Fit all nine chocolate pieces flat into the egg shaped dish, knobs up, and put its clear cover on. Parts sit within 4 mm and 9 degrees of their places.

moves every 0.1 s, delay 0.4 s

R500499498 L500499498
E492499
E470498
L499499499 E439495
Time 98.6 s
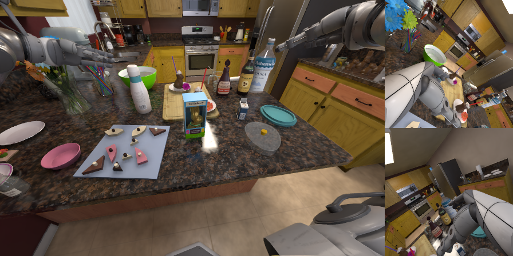C540 R568509351456541579583487554104t509490633i525612635m507613635r489613631e644531286 L430524371591529531538478410104t509510633i525388635m507387635r489387631e365569276 E483541

E405492
E376490
E357488
E349488
E352488
E368489
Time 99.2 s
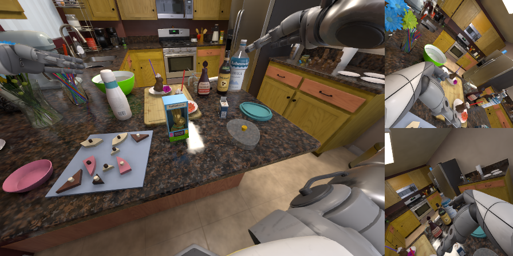C539 R543510362441542569571487569104t509490633i525612635m507613635r489613631e630531312 L403524354583529548555478419104t509510633i525388635m507387635r489387631e359569249 E472540

E395491
E430494
hold
R501499499
hold
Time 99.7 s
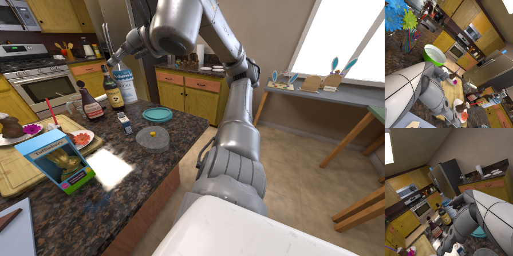C536 R441511354410542510505487599104t509490633i525612635m507613635r489613631e539532378 L345525253528529592595478478104t509510633i525388635m507387635r489387631e384571145 E429536

hold
hold
hold
hold
R501498499 L501498499
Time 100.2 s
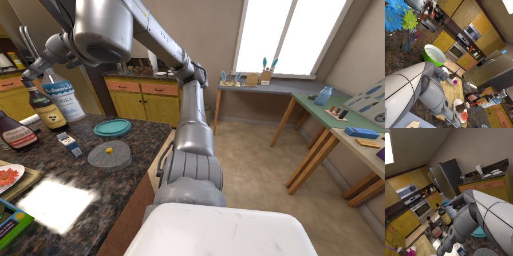C534 R413512336410542488481487597104t509490633i525612635m507613635r489613631e502533382 L344526215505529596598478502104t509510633i525388635m507387635r489387631e408571120 E415535

R501495499e500494500 L501495499e500497501
R501490499e500490500 L502491499e500492501
R502486499e500486500 L502486499e500487500
R502483499e500482500 L501483499e500484500
R502478499e500477500 L501478499e499479501
R501475499e501474499 L501475499e499476501
R501471499e501472498 L502471499e498474502
R501472499e501473499 L502472499e498475502
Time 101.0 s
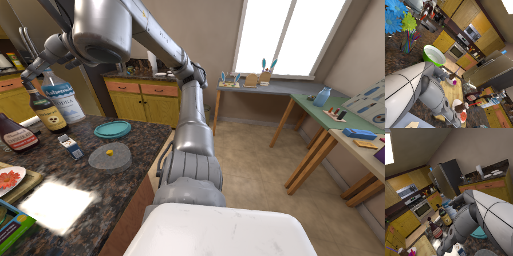C534 R413511336410542488481487597104t509490633i525612635m507613635r489613631e502533382 L344526214505529596598478502104t509510633i525388635m507387635r489387631e408571119 E415535

R502474499e500475499 L501474499e499476501
R502477499e500477500 L501477499e499478501
R501477499e500477500 L501477499e500478501
R501477499e500476500 L501477499e500478501
R502476499e500476500 L501476499e500478501
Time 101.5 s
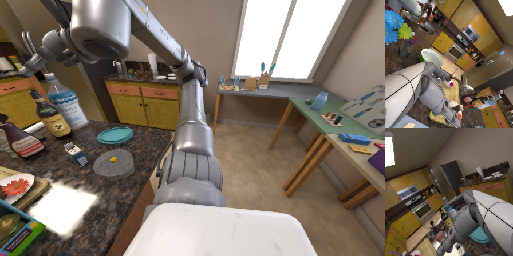C534 R413510336410542488481487597104t509490633i525612635m507613635r489613631e502531382 L344524214505529596598478502104t509510633i525388635m507387635r489387631e408570120 E415535

R502475499e501475499 L502475499e499476501
R501478499e500477500 L502478499e500479501
R501478499e500477500 L501478499e500479501
R501477499e500476500 L501477499e500478501
R502475499e501475499 L501475499e499476501
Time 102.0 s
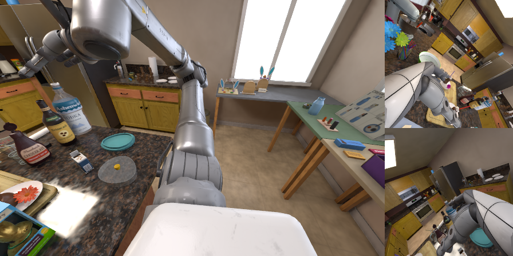C534 R413510336410542488481487597104t509490633i525612635m507613635r489613631e502532382 L344524214505529596598478502104t509510633i525388635m507387635r489387631e408570120 E415535

R502477498e500477499 L502477499e499479501
R502479499e500479499 L502479499e499481501
R501480499e500479500 L501480499e500481501
R501478499e500478500 L501478499e500479501
R502477499e500477500 L501478499e500479501
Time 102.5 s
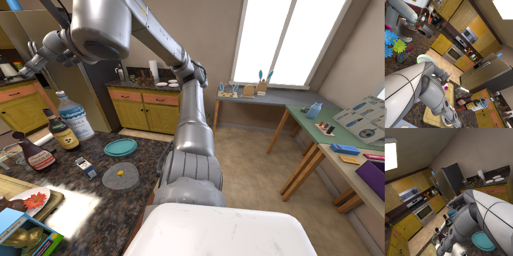C534 R413510336410542488481487597104t509490633i525612635m507613635r489613631e503532382 L344524214505529596598478502104t509510633i525388635m507387635r489387631e408570120 E415535

R502476499e501476500 L502476498e499478501
R502477499e501476500 L502477498e500478501
R502477499e500477500 L502477499e500478501
R502477499e500476500 L501477499e499478501
R501476499e500475499 L501476499e499477501
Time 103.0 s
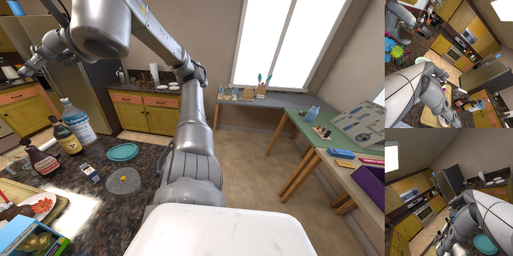C534 R413510336410542488481487597104t509490633i525612635m507613635r489613631e502532382 L344524214505529596598478502104t509510633i525388635m507387635r489387631e408570120 E415535

R501477499e500476499 L501477499e499478501
R501478498e500478500 L501478499e499479501
R502480498e500480500 L502480499e500481501
R502484499e500482501 L502484499e501484500
R502488499e500486501 L502488499e501488500
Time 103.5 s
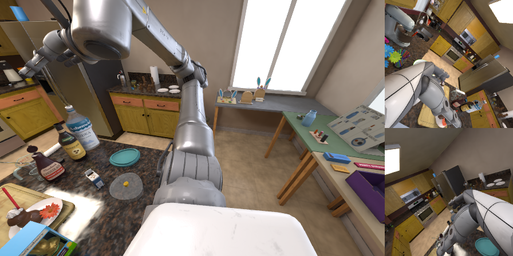C534 R413510336410542488481487597104t509490633i525612635m507613635r489613631e502532382 L344524214505529596598478502104t509510633i525388635m507387635r489387631e408570120 E415535

R502493499 L501493499
hold
hold
hold
hold
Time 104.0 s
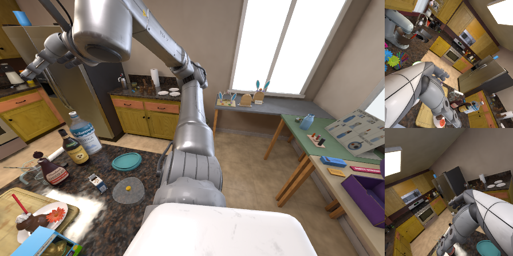C534 R413511336410542488481487597104t509490633i525612635m507613635r489613631e502533382 L344526214504529596598478502104t509510633i525388635m507387635r489387631e408571119 E415535

R502498499
B500499499
B500493494
B500485485
B499475476
B499466468
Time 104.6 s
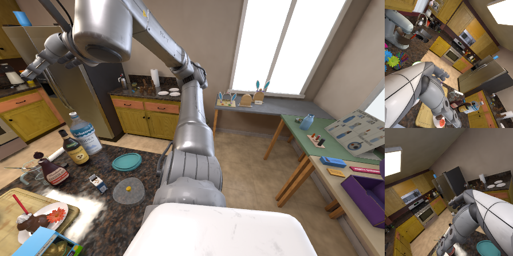C534 R413511336410542488481487597104t509490633i525612635m507613635r489613631e502533382 L344526214505529596598478502104t509510633i525388635m507387635r489387631e408571119 E415535

B498457460
B498450453
B497445447
B497440443
B496437440
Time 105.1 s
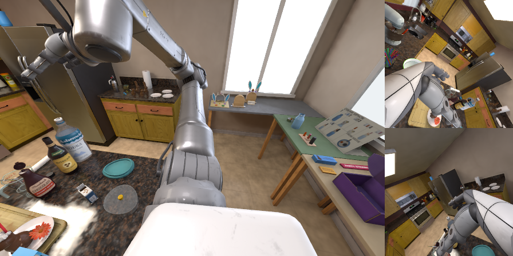C534 R413511336410542488481487597104t509490633i525612635m507613635r489613631e503533385 L344526215505528596597478502104t509510633i525388635m507387635r489387631e409571122 E415535

L503498500 B496435438
B496435437
B496435438
B496437440
B496441443
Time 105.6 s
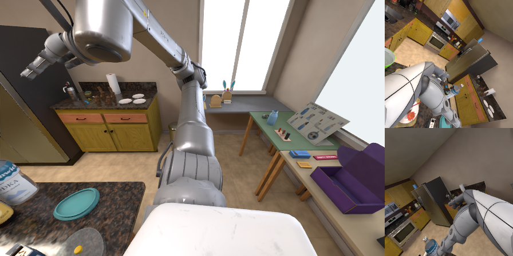C534 R413511336410542488481487597104t509490633i525612635m507613635r489613631e503533383 L344526214505528596597478502104t509510633i525388635m507387635r489387631e409571120 E415535

B497446448
B498452454
B499459461
B499468469
B499477477
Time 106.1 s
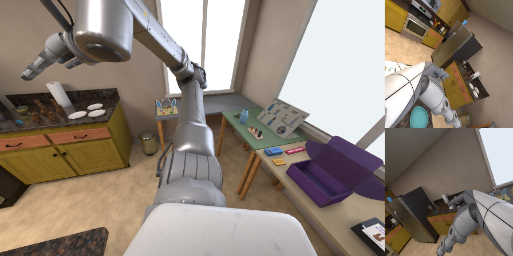C535 R413511336410542488481488597104t509490633i525612635m507613635r489613631e503533381 L345525214505529596598478502104t509510633i525388635m507387635r489387631e409571118 E415535

B499486486
hold
hold
hold
hold
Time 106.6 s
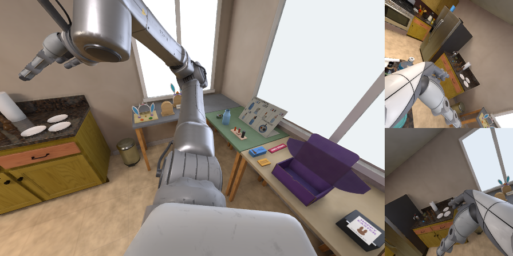C535 R413511335410542488481487597104t509490633i525612635m507613635r489613631e502531380 L344525214505529596598478502104t509510633i525388635m507387635r489387631e409571117 E415535

hold
hold
hold
hold
hold
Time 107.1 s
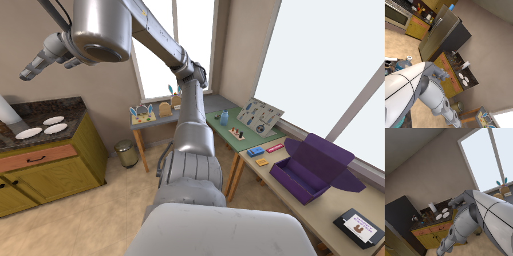C534 R413511336410542488481487597104t509490633i525612635m507613635r489613631e502532383 L344526214505528596597478502104t509510633i525388635m507387635r489387631e408571120 E415535

hold
hold
E507501
E524502
E548504
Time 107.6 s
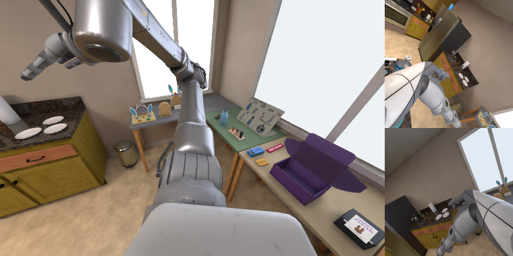C534 R413511336410542488481487597104t509490633i525612635m507613635r489613631e502533382 L344525214505529596598478502104t509510633i525388635m507387635r489387631e408571119 E415535

E576506
E603509
E628511
E648512
E664513
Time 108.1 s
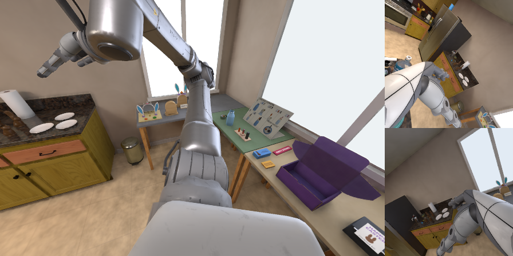C535 R422511342409542495489487599104t509490633i525612635m507613635r489613631e514532382 L344525227512529595597478494104t509510633i525388635m507387635r489387631e400571127 E419535

E675514
E680515
E681515
E675514
E665513
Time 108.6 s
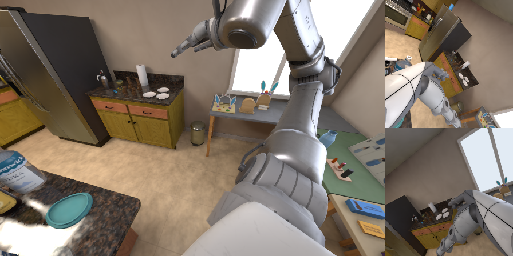C538 R507510368425542551551487585104t509490633i525612635m507613635r489613631e605531342 L375524324568529568574478436104t509510633i525388635m507387635r489387631e359569211 E457538

E649512
E629510
E604508
E576506
E547504
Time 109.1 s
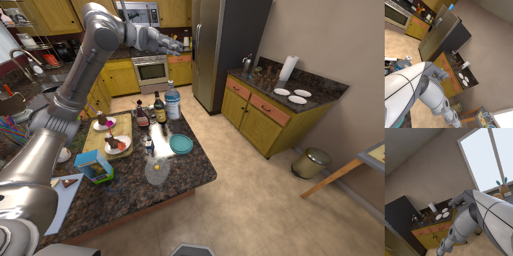C542 R616508308497542591599487509104t509490633i525612635m507613635r489613631e653530214 L502523388595529486492478403104t509510633i525388635m507387635r489387631e401568334 E511543

hold
hold
hold
hold
hold
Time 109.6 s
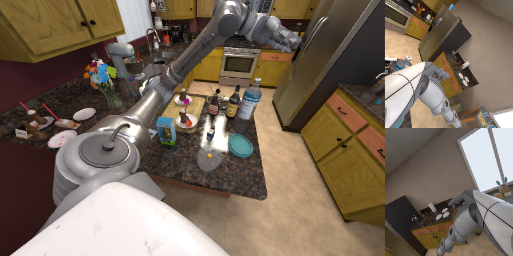C545 R639508238544542580589487457104t509490633i525612635m507613635r489613631e623529139 L583522366574529439443478421104t509510633i525388635m507387635r489387631e468567371 E542545

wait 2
Li499500500m500504500
Li497500500m499525496r499517501
Li494500500m499554477r499546491
Li493500500m500555458r500565460
Lm501533455r501548443
Lm501512473r502519454
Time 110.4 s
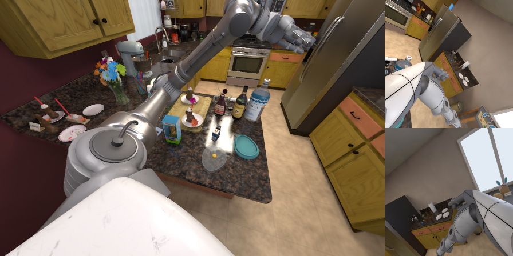C545 R639507234547542578588487454104t509490633i525612635m507613635r489613631e620529135 L587522363572529437441478422104t509510633i524387635m506391635r489388631e473567372 E543545

Lr501502479
Lm500501494
Lt500497501i499501501r500500498
L495502501t501494501i499505501
L489505502501499501500t502491501i500508501
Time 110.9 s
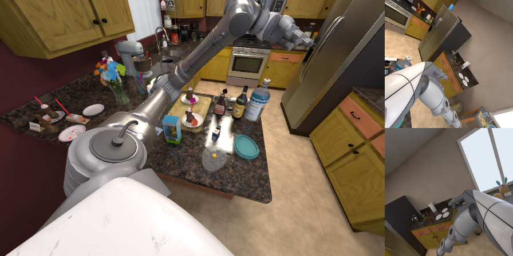C545 R639507234547542578588487454104t509490633i525612635m507613635r489613631e620529135 L587522363572529437441478422073t509510633i517389635m506452585r489457575e473567372 E543545

L481510505502497501500t502490500i500509500
L474515508503495502500t501491500i500510500
L465522511503495503500t502491500i500510500
L458526514503495503500t502491500i500510500
L454529516504495503500t502490500i500510500
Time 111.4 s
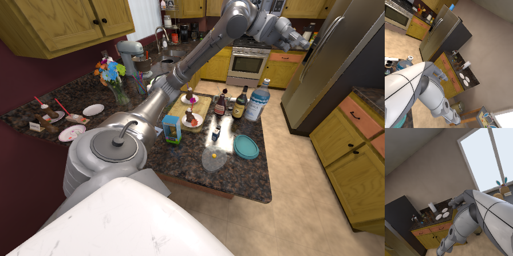C545 R639508234547542578588487454104t509490633i525612635m507613635r489613631e620529135 L585523364572530438442478422061t510502634i516396636m506452580r489457571e471568372 E543545

L454530516504495503500t502491500i500510500
L454530515503495503500t502491500i500511500
L455531515503495503500t501492500i500511500
L455531515503495504500t501493500i500511500
L455530515503495504500t501493500i500506500
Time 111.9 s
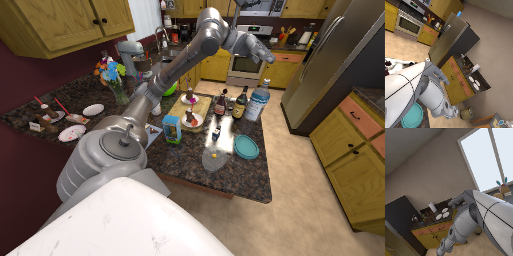C545 R639507234546542578588487454104t509490633i525612635m507613635r489613631e620529135 L566537371577537447451481415038t512487634i516413636m506452580r489457571e451574370 E543545

L454530514503494504500t502491500i500506500
L454531514503494504500t500499500i500505499
L454531513503495504500t501487497i502518495m500500498r500500498e464516472
L454531513503495504500t500499500i500501500m500501500r500500501
L454531512503495504500t500497500i499496501r500500501
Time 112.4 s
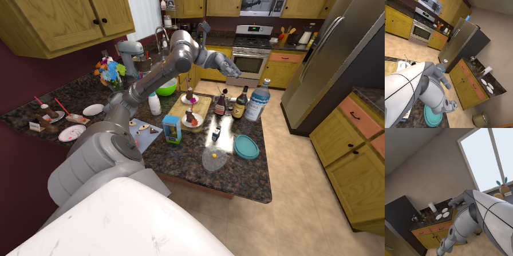C545 R639507234546542578588487454104t509490633i525612635m507613635r489613631e620529135 L543553380579544457461483410019t514475634i517427636m507453580r489457571e425581361 E543545

L454531511503494504500t500492498i500504498m500500499r500500499
L454531511503494504500t500499500i499497500m500499500r500500499
L454531510502495504500r500500501
L454531510502495505500m500500501r500500501
L454531509502494505500
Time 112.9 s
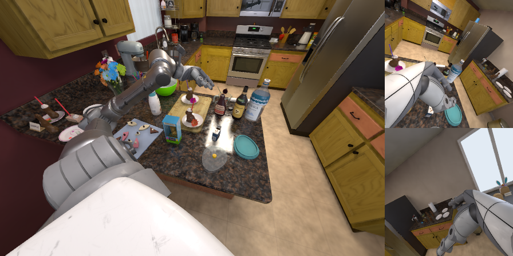C545 R639508234546542578588487454104t509490633i525612635m507613635r489613631e621529135 L519570387580551468471486405009t515468634i517433635m507453580r489457572e406589346 E543545

L454531508503494504500
L453531508502494504500
L453531507502494504500
L453531506502495505500
L453531504502495505500
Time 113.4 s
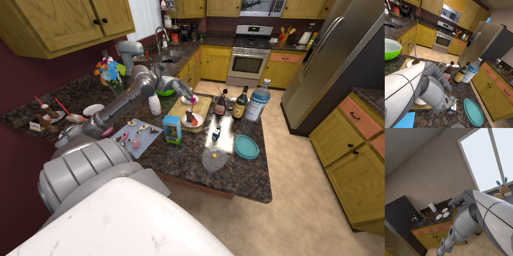C545 R640508234547542578588487454104t509490633i525612635m507613635r489613631e621529135 L496586393579558479482488402009t516467634i516432635m507453580r489457571e393595328 E543545

L454530504502494505500
L454530503502494505500
L453530502502494505500
L453530501501494504500
L454530500501494504500
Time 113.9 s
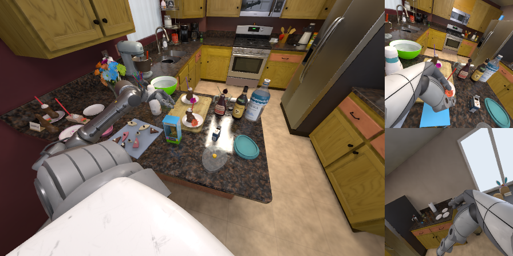C545 R640508234547542578588487454104t509490633i525612635m507613635r489613631e621529135 L471603397576564489492491401009t516467634i516432635m507453580r489457571e385600310 E543545

L454530500501494505500
L453531499501494505500
L453530499501495505500
L453530499501495505500
L453530499501494505500
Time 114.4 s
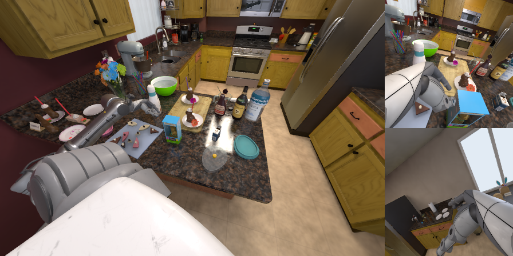C545 R640508234547542578588487454104t509490633i525612635m507613635r489613631e621529135 L447619399571570498504494400009t516467634i516431635m507453580r489457571e381603295 E543545

L454530499501494505500
L454531499501494505500
L455532500501494505500
L459532500501494505500
L465531501501494505500
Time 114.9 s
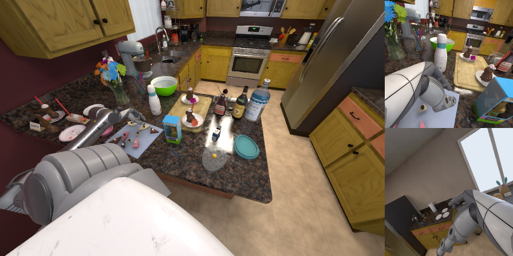C545 R640508234547542578588487454104t509490633i525612635m507613635r489613631e621529135 L422636400565576506514496401009t516467634i516431635m507453580r489457571e379604285 E543545

L474527502500494505500
L484522502500495504500
L493515502501497503500
L498511501500498502500
L500506501
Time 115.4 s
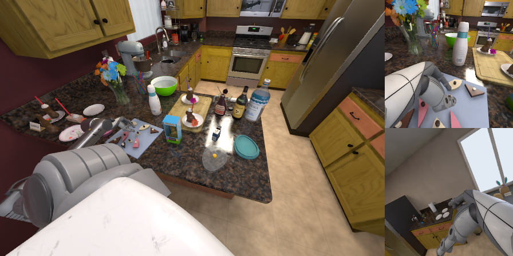C545 R640508234547542578588487454104t509490633i525612635m507613635r489613631e621529135 L401653400558581513524499403009t516467634i516431635m507453580r489457571e381606281 E543545

L500502500500499501500
hold
hold
hold
hold
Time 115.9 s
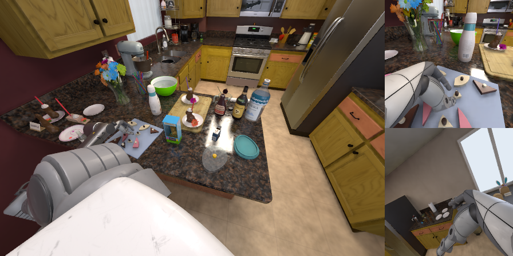C545 R640508234547542578588487454104t509490633i525612635m507613635r489613631e621529135 L398660402554583515528500404009t516467634i516431635m507453580r489457571e383609282 E543545

hold
L500498499
hold
hold
hold
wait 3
